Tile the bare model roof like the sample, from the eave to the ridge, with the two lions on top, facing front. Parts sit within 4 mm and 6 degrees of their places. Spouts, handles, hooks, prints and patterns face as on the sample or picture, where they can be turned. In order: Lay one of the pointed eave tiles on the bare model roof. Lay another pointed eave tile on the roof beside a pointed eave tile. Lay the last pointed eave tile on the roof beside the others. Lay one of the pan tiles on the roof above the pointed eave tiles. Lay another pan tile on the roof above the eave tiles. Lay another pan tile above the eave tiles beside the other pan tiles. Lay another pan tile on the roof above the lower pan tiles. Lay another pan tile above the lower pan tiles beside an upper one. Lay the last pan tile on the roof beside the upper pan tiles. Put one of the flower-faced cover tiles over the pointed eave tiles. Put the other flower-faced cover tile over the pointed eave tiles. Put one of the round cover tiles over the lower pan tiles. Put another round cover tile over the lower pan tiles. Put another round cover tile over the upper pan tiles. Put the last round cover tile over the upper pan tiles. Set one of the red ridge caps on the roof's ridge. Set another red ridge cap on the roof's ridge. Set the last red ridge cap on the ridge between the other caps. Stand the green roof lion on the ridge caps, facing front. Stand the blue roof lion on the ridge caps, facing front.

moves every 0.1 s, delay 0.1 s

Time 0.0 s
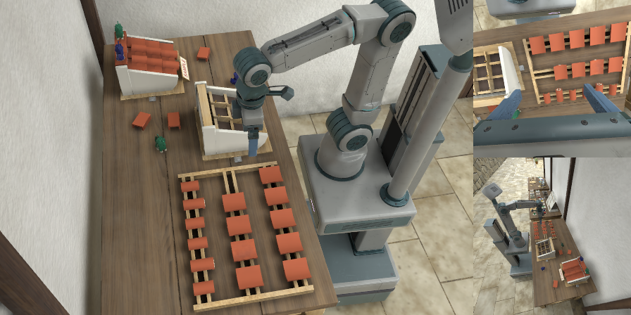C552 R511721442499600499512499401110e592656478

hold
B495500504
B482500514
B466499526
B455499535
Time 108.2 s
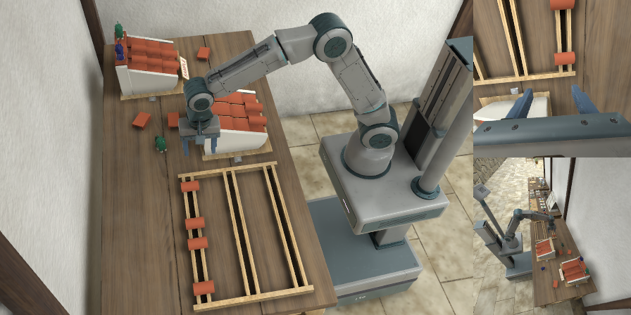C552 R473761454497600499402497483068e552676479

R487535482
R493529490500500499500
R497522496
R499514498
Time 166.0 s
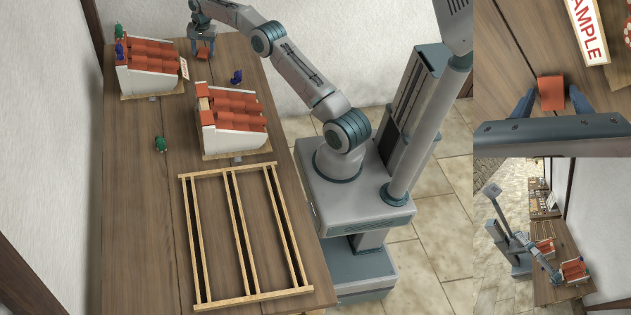C552 R468788610499600499401499516060e528721546

R500499500500500500500
R500499500
hold
hold
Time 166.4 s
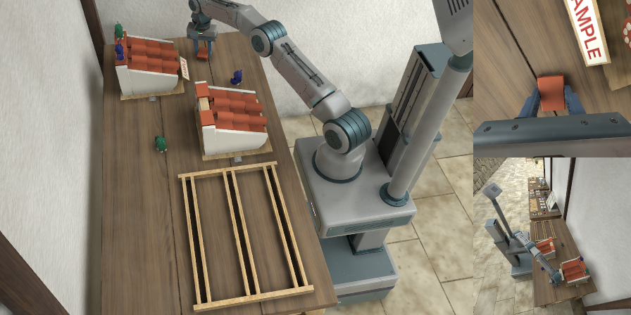C552 R468788610498600499401499516041e528721546

R500492496
R501483491
R501475481500499500500e509468490
R502472472500498500500
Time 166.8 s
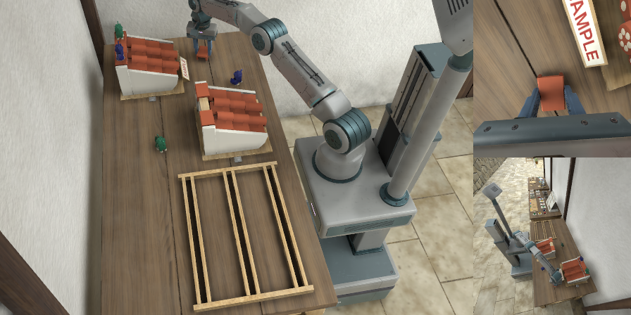C552 R468785609498600499401499516041e529717545

R503470463500496500500
R503469456500495500500
R503471454500495500500
R504473453499495500500
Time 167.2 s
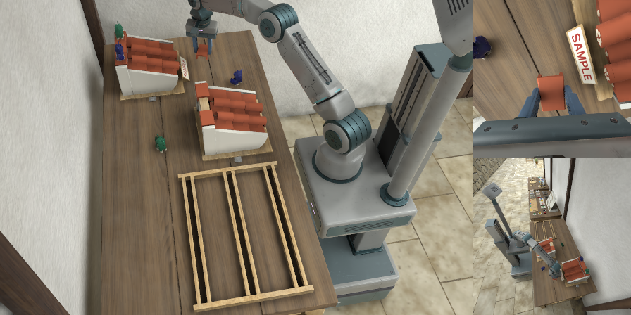C552 R469773594498600500401498511041e534698536

R504475452499495500500
R504475452500495499500
R503476451500495499500
R503477451499495500500
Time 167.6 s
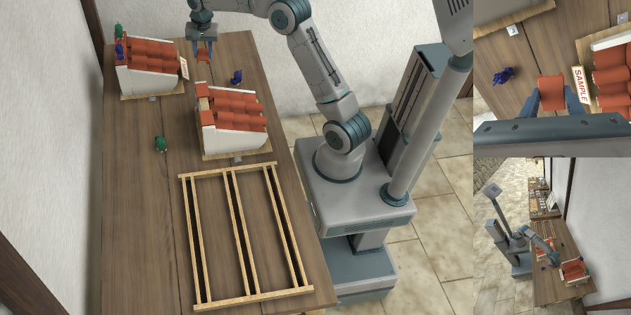C552 R471761571499600500400499503041e542679520

R503478450499495500500
R504479450500495500500e518479474
R503480450500495500500
R504481451499495500500
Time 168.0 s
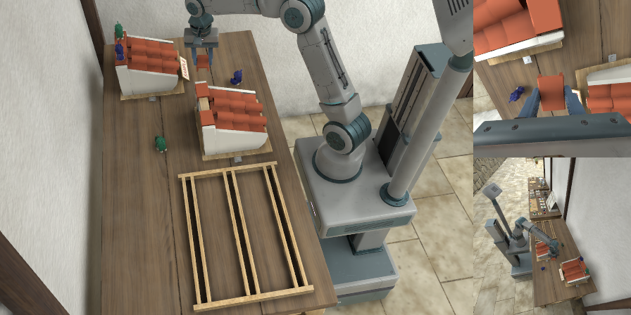C552 R473752550498600500400498496041e549669508

R503482449499495499500
R504484448500495499500
R504486448500495500500
R504490449500495500500
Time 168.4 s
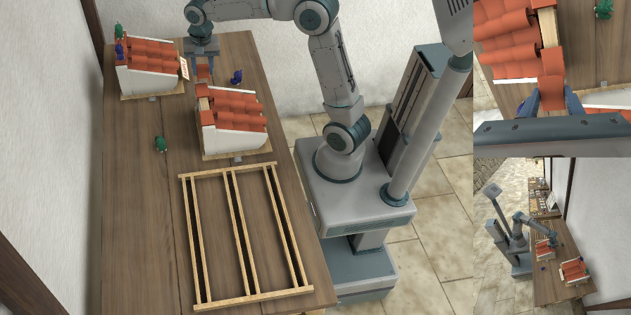C552 R475746531499600499401499489041e554665499

R503497454500496500500
R502504461500497500500
R502509473499498500500
R501513485
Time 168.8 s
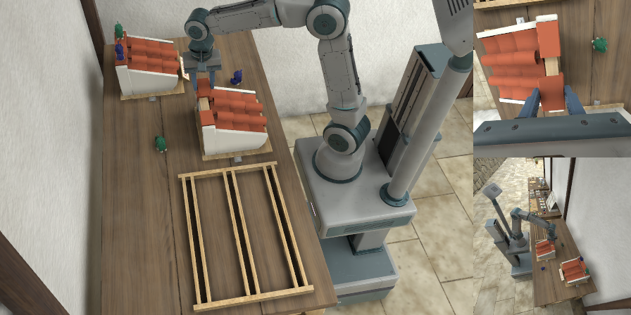C552 R476744511499600500401499483041e559661491

R500511494
R500507498
R500503500
hold
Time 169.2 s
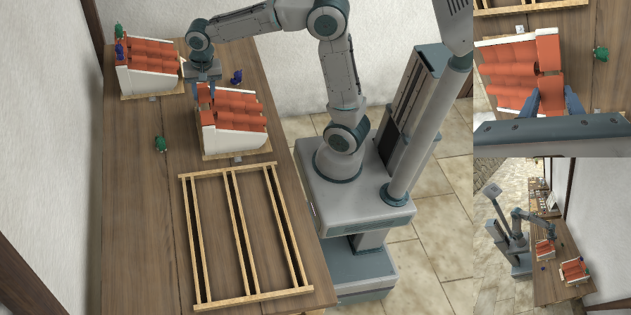C552 R477749507499600499402498483041e558661490

hold
hold
R500506501501500500500
R500511501
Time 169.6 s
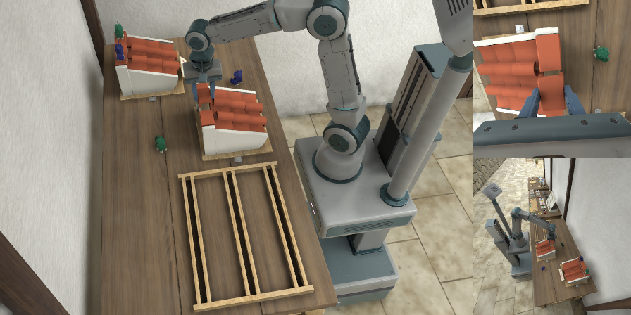C552 R477749507499600499402498483041e558661490

R500513501
R500511501
R500511500
R500516500500500499500
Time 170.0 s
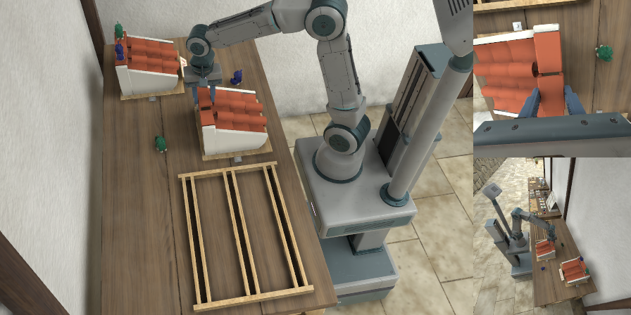C552 R476753508498600501402498482041e557662491

R500517501
R500513502
R500511501
hold
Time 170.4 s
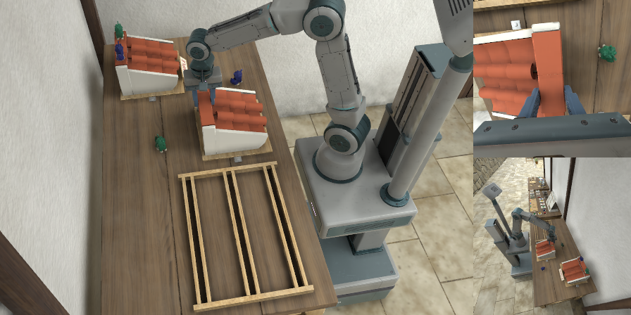C552 R476755507499600501402499482041e556662491

hold
R500507501
R500503501
R500496501
R500489501
R500486500
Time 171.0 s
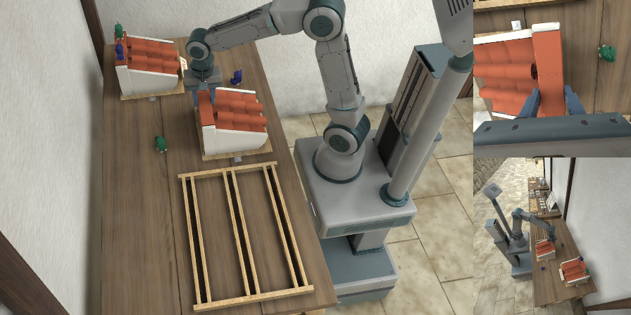C552 R476754508499600500402499482041e557662491

R501489500
R500495500
hold
hold
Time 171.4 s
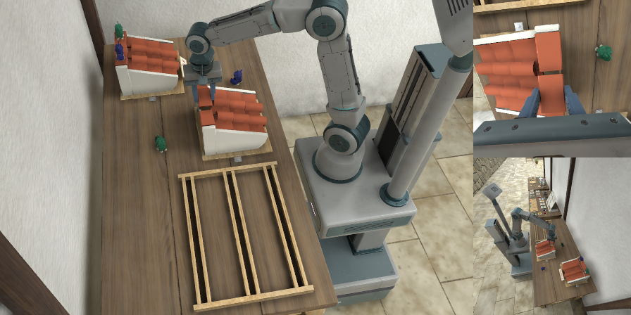C552 R477751508499600500402499483041e558662490

hold
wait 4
R500501500496500499500
R500501499492500499500
R499501499488500498500e494504515
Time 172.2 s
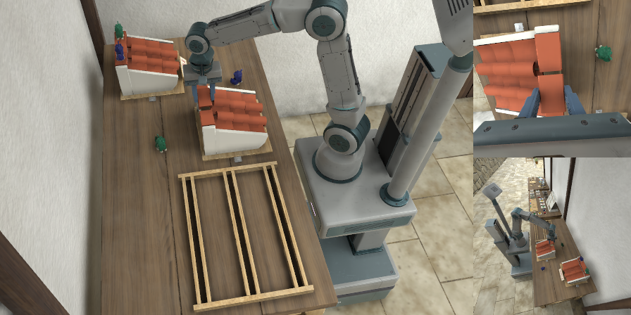C552 R477751508500600498402499482041e557662491

R500501499486500498500
R500501500486500498500
R500501499487500498500
R500500498490500498500
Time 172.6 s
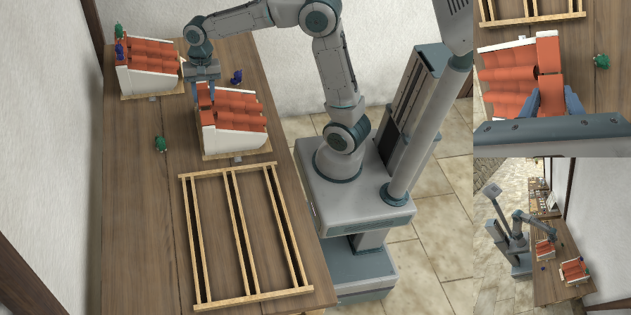C552 R476751507503597478402499482041e553664498

R501501499492500498500
hold
hold
hold
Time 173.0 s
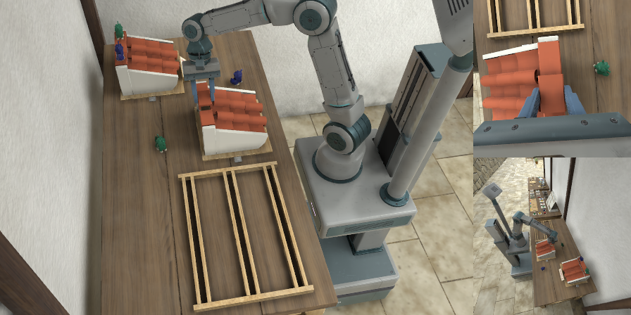C552 R477752507505595469402499483041e552666501

hold
R500501501
R500502501
R500503500
R500505500
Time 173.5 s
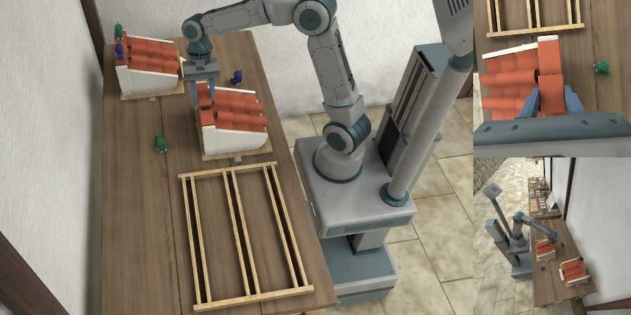C552 R477752507505595469402499483041e552666501

R500506500
R500506500
R500505500
R500505500
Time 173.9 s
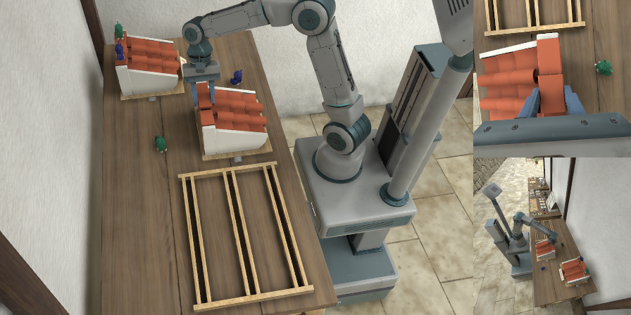C552 R477755507505595469402500483041e551666501

R500505500
R500505500
R500505500
R500505500
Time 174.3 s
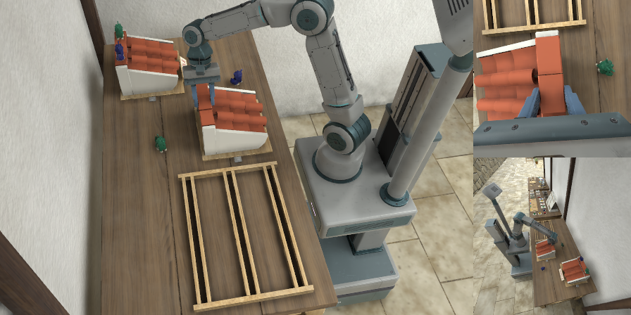C552 R476757507505595469402499483041e551666502

hold
hold
R500501500500500500515
hold
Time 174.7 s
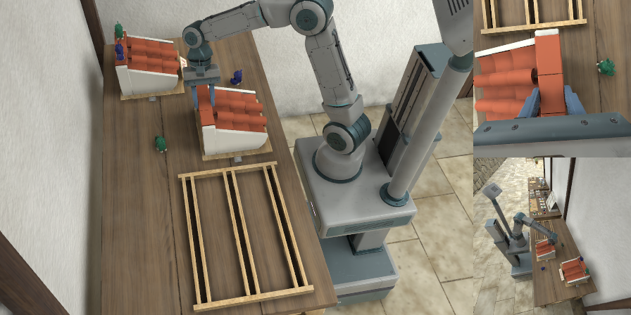C552 R476758507505595469402499483041e550667502

hold
hold
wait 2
R499491503
R498481506501499500500
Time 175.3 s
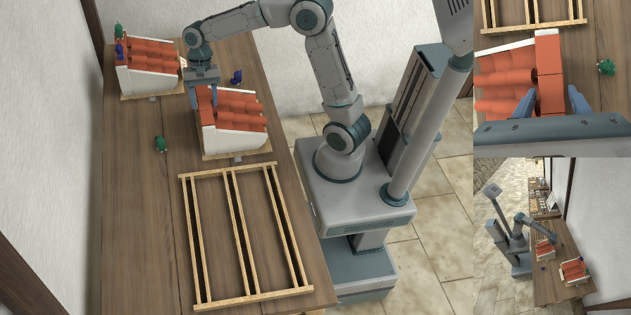C552 R476758507505595469402500483056e550667502

R496471510502496501500
R492465510504493502500
R480467506506490503500
R468477498507488503492
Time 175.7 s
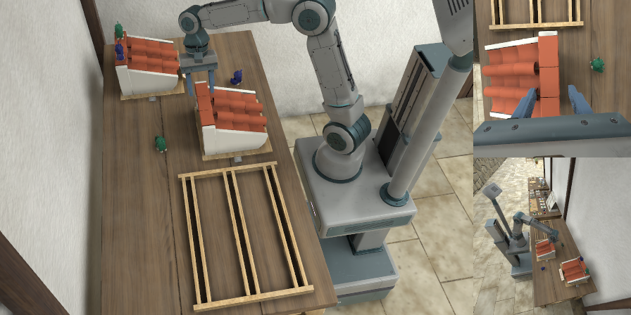C552 R472743511505597475404498473056e550666501

R461499489507487504500
R461519482507487505500
R464531478507487505500e474515501
R466536477506487505500
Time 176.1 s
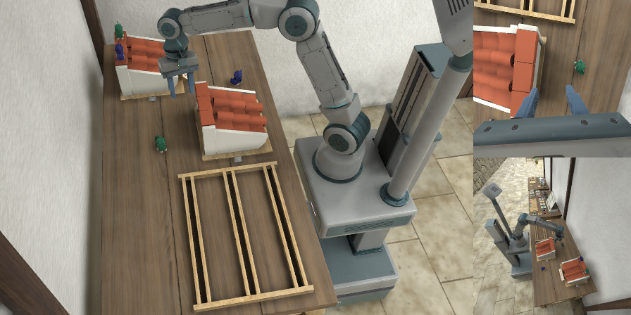C552 R458747506503599484410496457048e542670500

R469538478506487506500
R471538478506487507500
R475535480505488506500
R479531485504490505500
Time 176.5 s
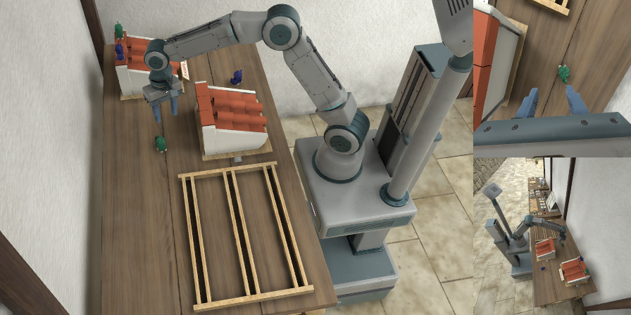C552 R444764495497600493421493439048e529678499

R485524489502494504500
R490518492501497502500
R495511496
R497507498
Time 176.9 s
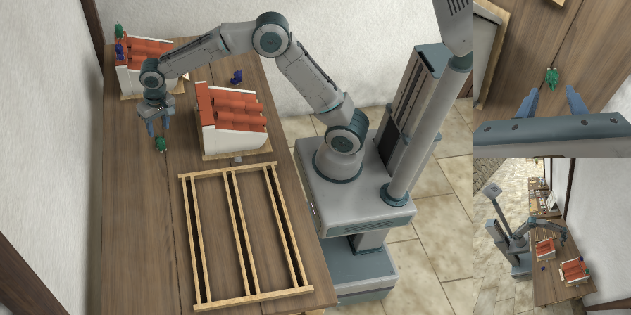C552 R439772491494600495425492434048e525681498

hold
R500500500
hold
hold
R502507500
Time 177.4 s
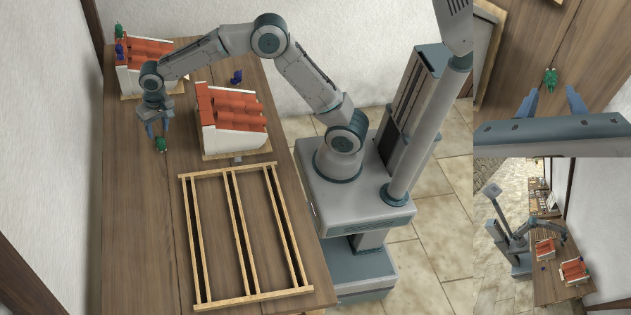C552 R439773491494600495425492434048e524682498

R503516499
R502524499
R500528498
R499526499
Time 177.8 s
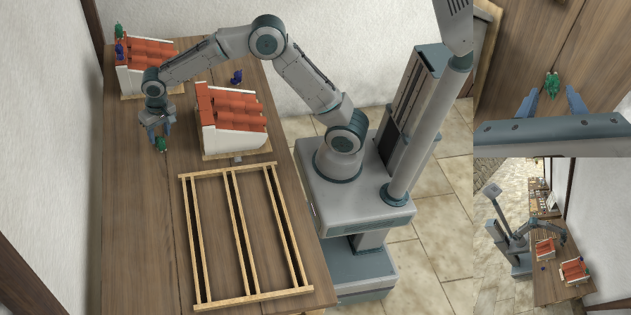C552 R439782491494600495425492434048e522684498

R499521499
R499513500
R500507500
R500502500
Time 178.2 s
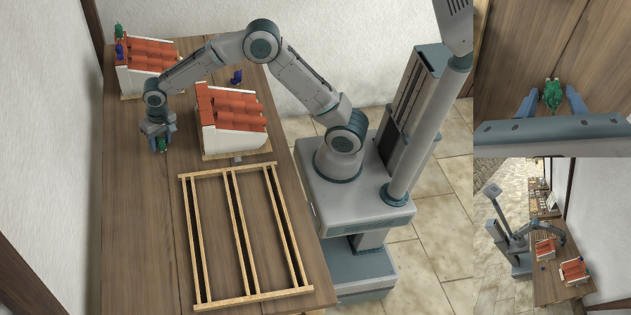C552 R439788491494600495425492434048e519687498

hold
hold
R500500499500500500470
hold
R500500500
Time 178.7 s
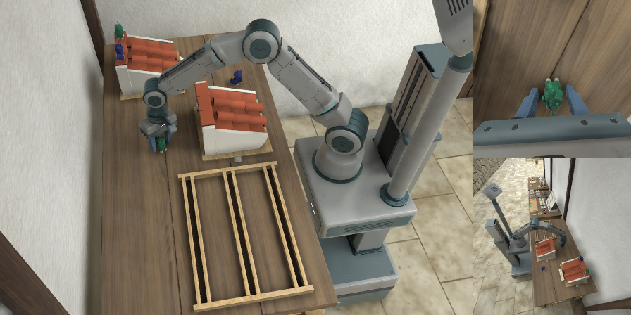C552 R439789490494600495425492434029e519687498

hold
hold
hold
R501491501
R502481502500501500500
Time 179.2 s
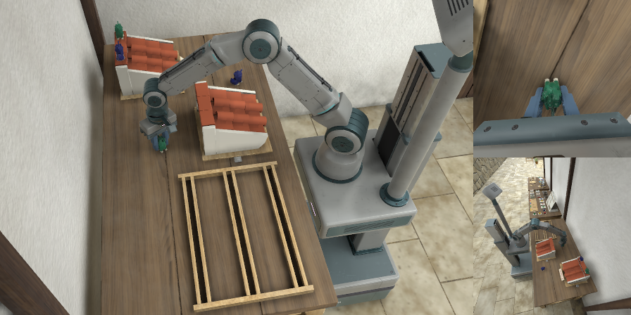C552 R439789490494600495425492434029e519687498

R506470506500503500500e514487503
R511465510500506500500
R517460517500509500500
R521458520500510500500
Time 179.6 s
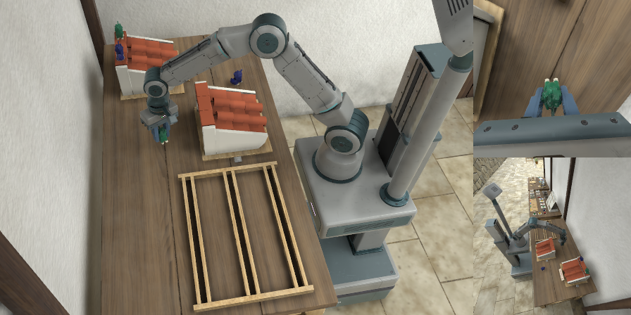C552 R441778493493600496422492438029e525682499

R525460524500511499500
R527463526499511499500
R529465527500512500500
R531467528500512500500
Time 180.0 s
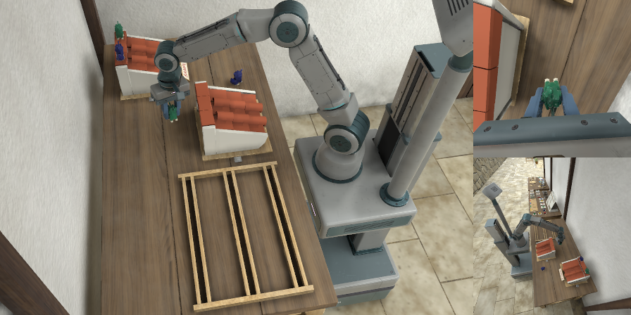C552 R453759504493600496412492453029e541670498

R532470529500511500500
R532473531500511499500
R530479529500510499500
R526487525500508500500
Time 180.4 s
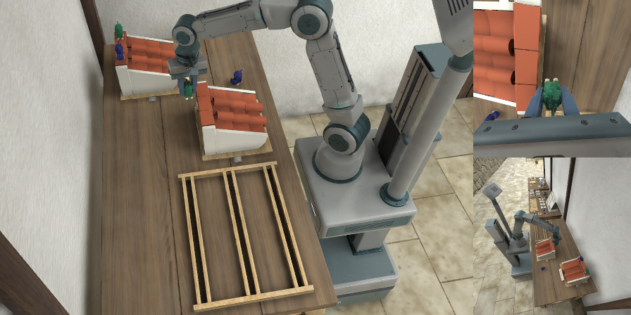C552 R465748515492600497406492466029e551665496

R519499519500505500500
R512507511500503500500
R505509505
R502506502
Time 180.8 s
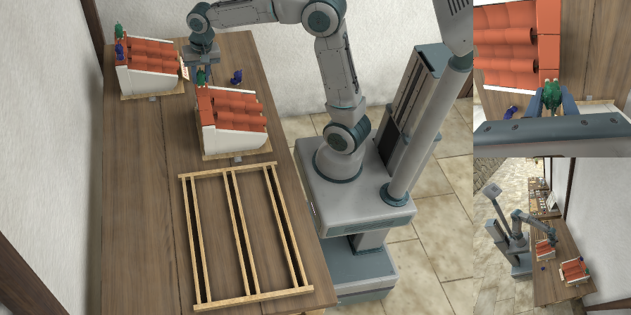C552 R473746523492600498404491474029e557663496

R501503501
hold
hold
hold
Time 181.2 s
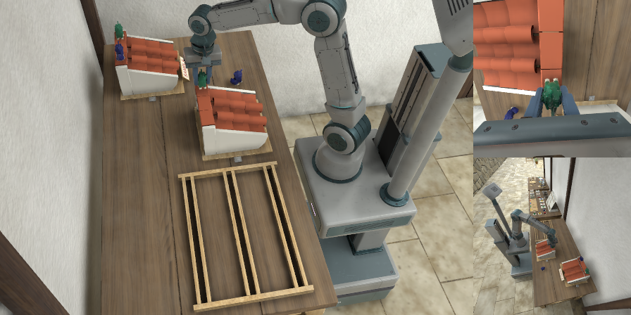C552 R474748524492600498404492475029e557663496

R499502499499502498500
R499504499499504497500
R499505500
R499505500
R500506500
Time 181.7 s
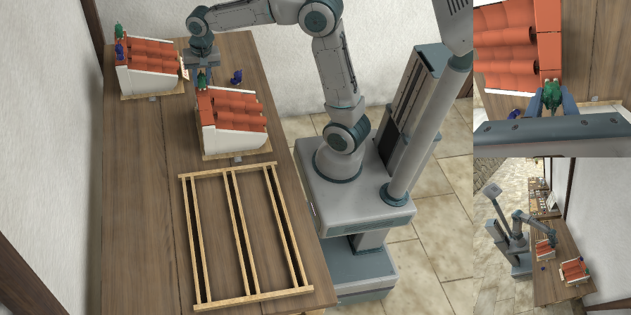C552 R473750524494600497403494478029e555664497

R500507500
R500507499
R500505499
R500503500
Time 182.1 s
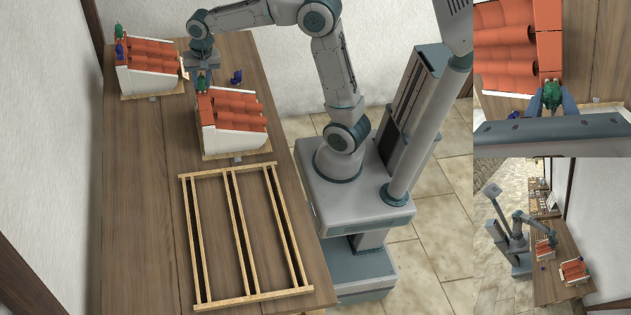C552 R473752524494600497403494478029e554664497

hold
hold
R500500500500500500500
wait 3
R500500500500500500516
hold
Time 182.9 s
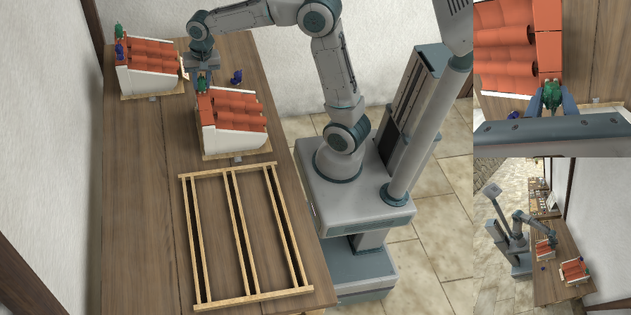C552 R473753524494600498403494478029e554664497

hold
hold
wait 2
R501492500
R502483501
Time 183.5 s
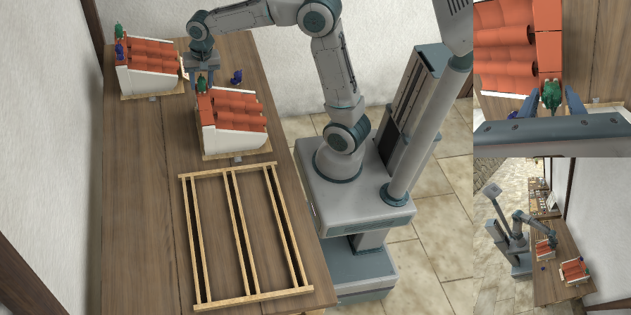C552 R473752524494600498403494478045e555664497

R503471502
R504465505499502500500
R510471514499507500500
R516485524500513500504
